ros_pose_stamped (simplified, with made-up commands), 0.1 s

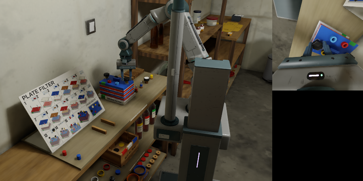R 238 452 163, 0 -1 -100, -26 97 -1, 36. Base. Camera -1087 77 833, 85 20 -48, 23 -97 0
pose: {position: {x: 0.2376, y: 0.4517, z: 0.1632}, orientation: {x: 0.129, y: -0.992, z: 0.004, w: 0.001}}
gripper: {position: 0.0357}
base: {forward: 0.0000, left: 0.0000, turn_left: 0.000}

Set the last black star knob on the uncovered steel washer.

pose: {position: {x: 0.2365, y: 0.4514, z: 0.1611}, orientation: {x: -0.128, y: -0.992, z: 0.006, w: -0.003}}
gripper: {position: 0.0000}
